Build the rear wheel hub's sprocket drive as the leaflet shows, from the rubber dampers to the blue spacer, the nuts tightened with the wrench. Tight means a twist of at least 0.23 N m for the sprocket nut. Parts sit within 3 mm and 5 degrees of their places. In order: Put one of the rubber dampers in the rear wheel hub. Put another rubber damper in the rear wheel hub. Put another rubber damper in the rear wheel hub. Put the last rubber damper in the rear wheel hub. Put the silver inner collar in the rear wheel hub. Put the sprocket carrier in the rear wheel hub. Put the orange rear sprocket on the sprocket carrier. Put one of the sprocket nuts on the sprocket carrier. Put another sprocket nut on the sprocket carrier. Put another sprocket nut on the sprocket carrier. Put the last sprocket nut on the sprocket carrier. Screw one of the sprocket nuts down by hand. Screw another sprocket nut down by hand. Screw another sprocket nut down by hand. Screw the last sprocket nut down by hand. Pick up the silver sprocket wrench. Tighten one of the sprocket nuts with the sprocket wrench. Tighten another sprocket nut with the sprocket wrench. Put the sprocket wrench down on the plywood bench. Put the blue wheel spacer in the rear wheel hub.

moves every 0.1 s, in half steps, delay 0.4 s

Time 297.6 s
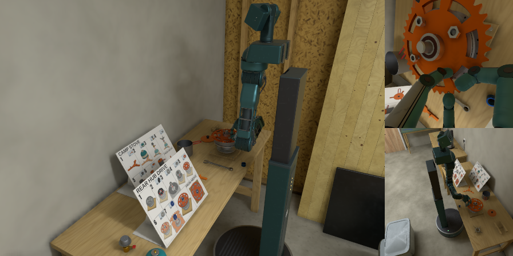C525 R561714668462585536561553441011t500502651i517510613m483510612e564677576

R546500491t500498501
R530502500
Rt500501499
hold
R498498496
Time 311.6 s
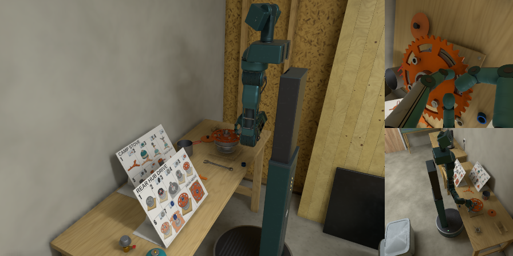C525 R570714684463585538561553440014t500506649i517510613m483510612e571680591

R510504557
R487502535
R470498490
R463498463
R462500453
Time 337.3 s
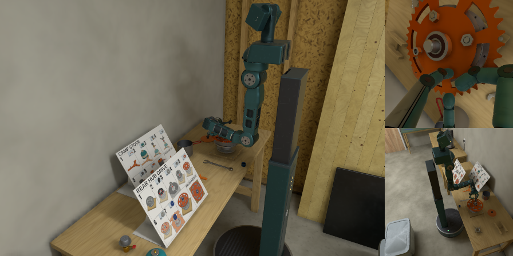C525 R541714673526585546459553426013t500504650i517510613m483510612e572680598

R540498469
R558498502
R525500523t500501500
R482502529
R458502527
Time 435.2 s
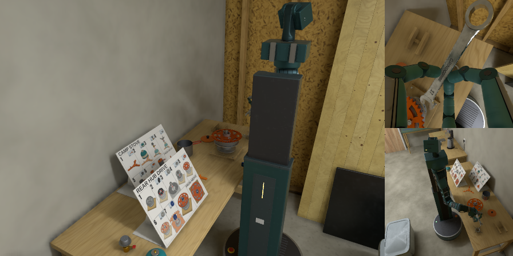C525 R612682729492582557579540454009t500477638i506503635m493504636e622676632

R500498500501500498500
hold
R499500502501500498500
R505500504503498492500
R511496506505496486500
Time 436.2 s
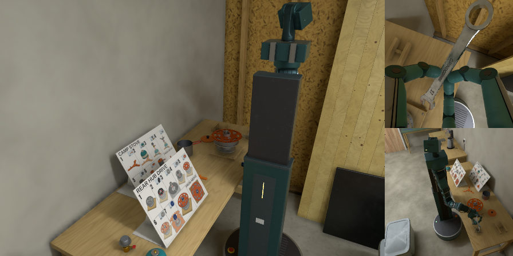C525 R621678733508578562583529452009t500477638i506503635m493504636e622675635

R526472522519482444500
R522468521519482442500
R517466520517482440500
R511464518517480440500
R505464516514480441500
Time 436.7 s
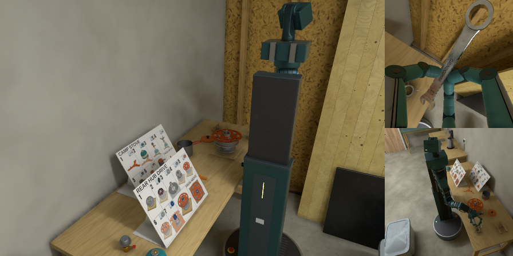C525 R629672739530558576594496466009t500477638i506503635m493504636e621675635

R499464514513480442500
R494464515512478441500
R489466514510478440500
R486468512510478440500
R480472510509478442500
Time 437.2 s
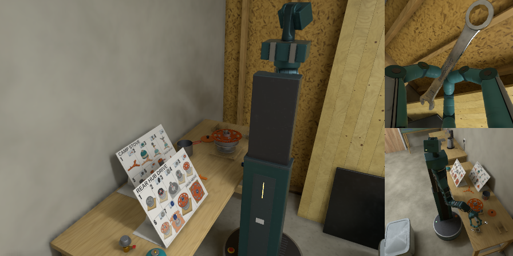C525 R632662744538525589583448479009t500477638i506503635m493504636e620675635

R477476508507478440500
R474480505506478439500
R471484506503478440500
R469488504503476440500
R468492503500476440500
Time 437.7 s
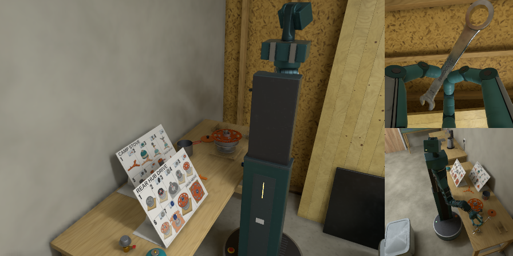C525 R627653748524498597545412487009t500477638i506503635m493504636e619675635

R467498500500478440500
R467502498499478442500
R468510496496476439500
R469512494496476439500
R472516494494478441500
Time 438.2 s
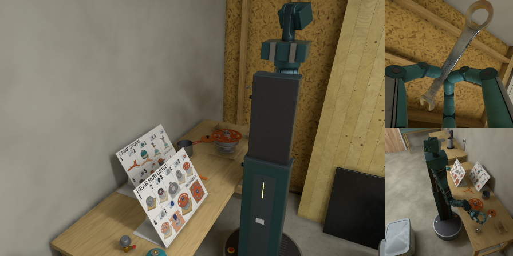C525 R618650749498490599492401490009t500477638i506503635m493504636e617675635

R476522492492478441500
R479526492490478440500
R483528490490478440500
R488530486489478442500
R492532484486480442500
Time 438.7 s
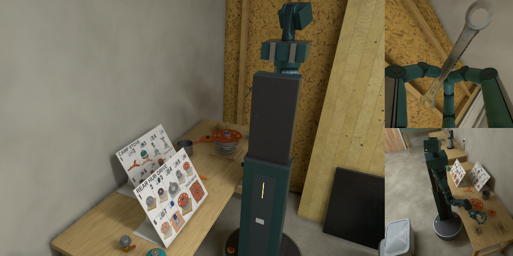C525 R609655747473504596442420487009t500477638i506503635m493504636e616675635

R498534483486480442500
R503534482484480441500
R509534482482480441500
R513532480482480441500
R520532477482482441500
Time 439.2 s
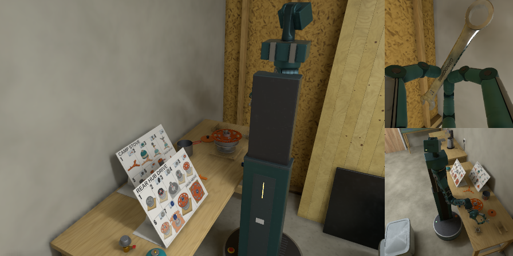C525 R606665744464533587411461478009t500477638i506503635m493504636e615675634

R524530475480482443500
R526524475480484447500
R528518476480486450500
R526514479481490458500
R523510482484492465500
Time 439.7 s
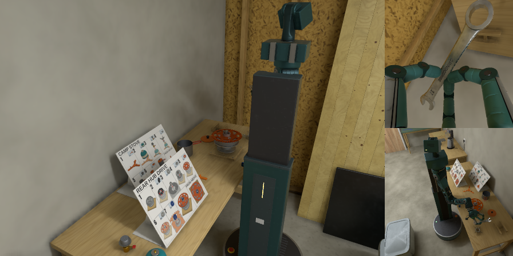C525 R611675737477565573407508464009t500477638i506503635m493504636e614675634

R520506487489494474500
R513502492493494482500
R506500495
R502498497500500497500
hold
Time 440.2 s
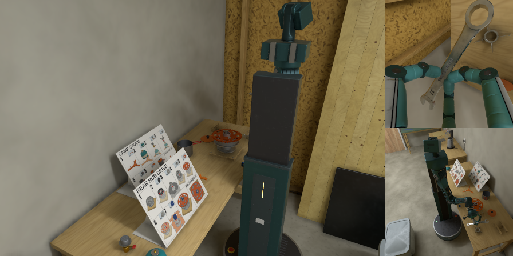C525 R618679732498580560419534452009t500477638i506503635m493504636e613675634

hold
hold
B495500500
R500500500 B486500500
B476500499
B467500497
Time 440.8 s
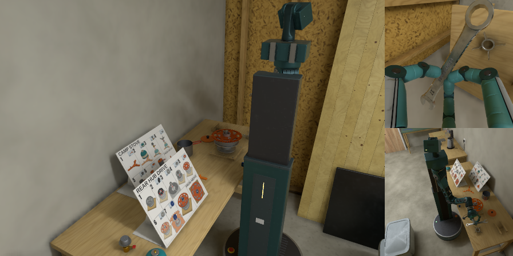C525 R619679731501581559421536450009t500477638i506503635m493504636e613675634

B458500496
B450501496
B444501496
B439501498
B435500500
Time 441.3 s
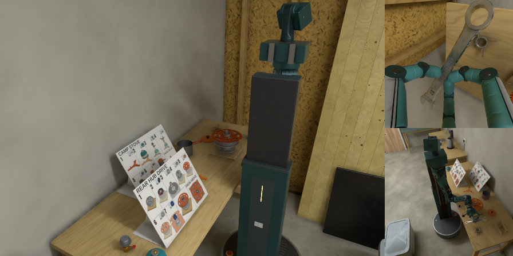C525 R613679721500581558421536450009t500477638i506503635m493504636e606675621

B433500500
B433501499
B434501498
B436500501
B440500501
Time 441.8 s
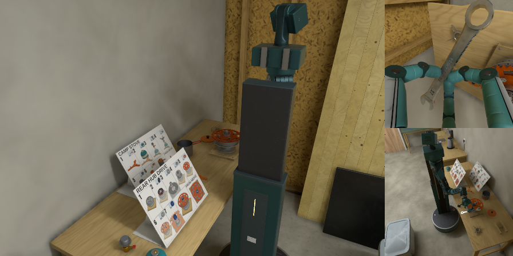C525 R598679692500581559421536450009t500477638i506503635m493504636e590675591

B445500500
B451500499
B459500500
B468500499
B477500500
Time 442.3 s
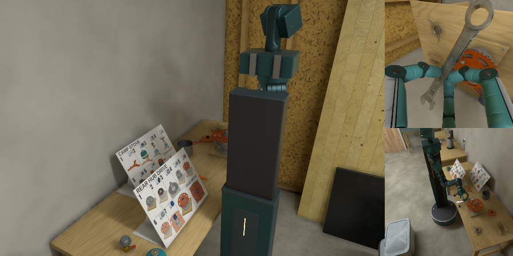C525 R581679661501581559421537451009t500477638i506503635m493504636e574675562

B487500500
B496500502
B501500509
B503500520
R499500502 B503500532
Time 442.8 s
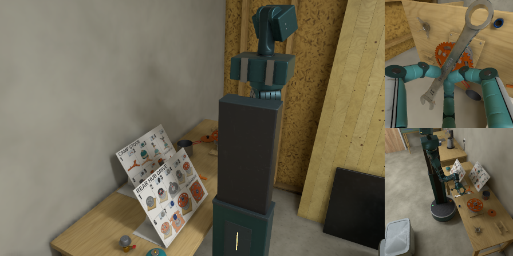C525 R573679644501581559421537451009t500477638i506503635m493504636e566675548

R496498499 B504501543
B506501552
R496498499499498499500 B507501559
B507501565
R501500501500500500500 B507501570
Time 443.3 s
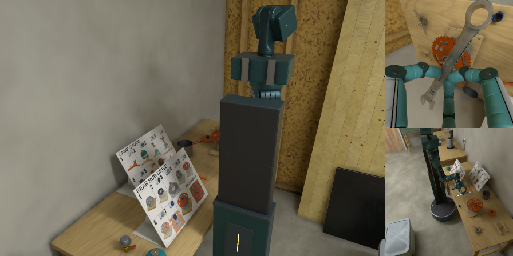C525 R564679646497581558424536446009t500477638i506503635m493504636e563675549

B508501574
R498498497 B509501577
B509501577
B508501576
B508501573
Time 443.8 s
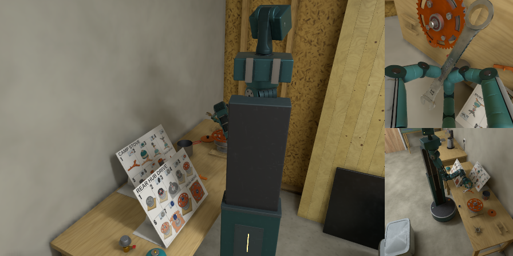C525 R530679646483581555440536428009t500477638i506503635m493504636e552675552

B508501569
B507501563
B506501555
R502500499 B505501547
B504501537
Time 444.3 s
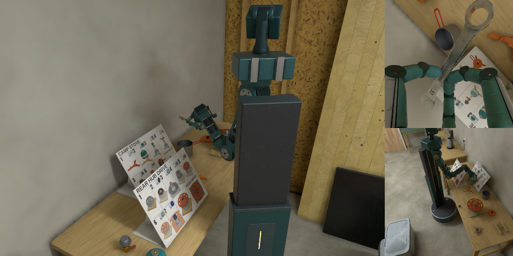C525 R491679635468581548463536414009t500477638i506503635m493504636e540675552

B502501527
R502498502 B501501516
R504498501
hold
R502498500
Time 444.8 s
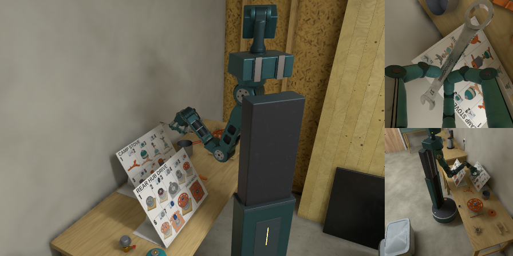C525 R469679623459581542480536409009t500477638i506503635m493504636e533675550

hold
hold
R513504510502502498500
R529510524501504496500
R551518536503508496500
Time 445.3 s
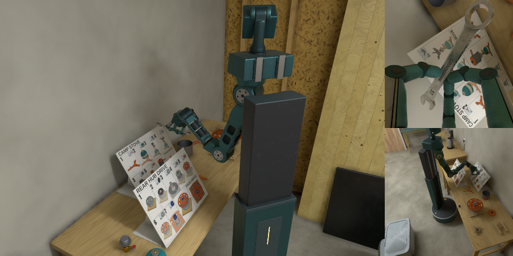C525 R467679622459581541481536409009t500477638i506503635m493504636e533675550

R566522542505512493500
R580524540505514493500
R587526535505514493500
R593526530507512493500
R592526528509512493500
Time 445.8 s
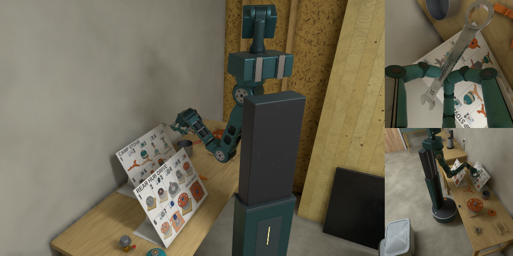C525 R478683629464582545478539411009t500477638i506503635m493504636e537676550

R594526528509512491500
R594528528509512489500
R592528528506512487500
R592528526506510487500
R594528522504510487500
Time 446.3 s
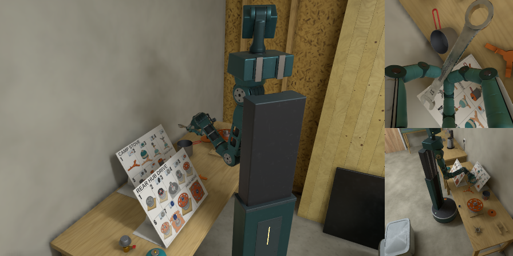C525 R503690638476581554470547417009t500477638i506503635m493504636e548679544

R593530520504512485500
R593530520502512486500
R595528518498510486500
R595526518496512484500
R595522520494512487500
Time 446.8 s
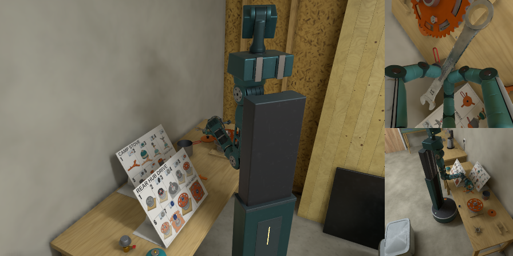C525 R529698645491580559468554422009t500477638i506503635m493504636e554680539

R597516520492512487500
R597512520491514489500
R597510520491514489500
R597512516489514491500
R584524513489514493500
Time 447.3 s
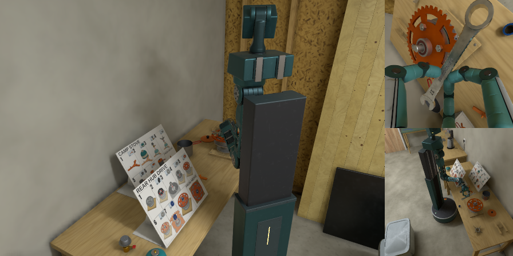C525 R556705651507583555467554423009t500477638i506503635m493504636e555680541

R566536510491510495500
R539538505494506497500
R516532502
R504518499
hold
